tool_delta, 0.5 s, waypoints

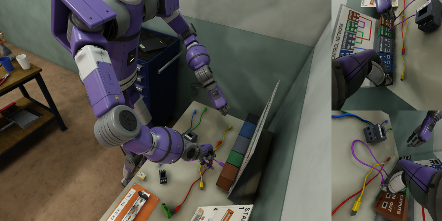R 209 792 474, 50 81 -29, 41 7 91, 0, tips 24 38 124, 16 60 126, 6 45 63, -11 43 56. L 313 739 750, 56 82 10, -17 0 98, 7, tips 15 -31 124, 15 -62 125, 6 -43 74, -10 -40 66. Base. Camera 1526, 2 70 71, 100 -2 0

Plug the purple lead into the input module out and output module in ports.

R550505467500500501500t499512496i502488496m500500501r500500500 L500500500500500500501i500500500m500500500r500500500 B500500500
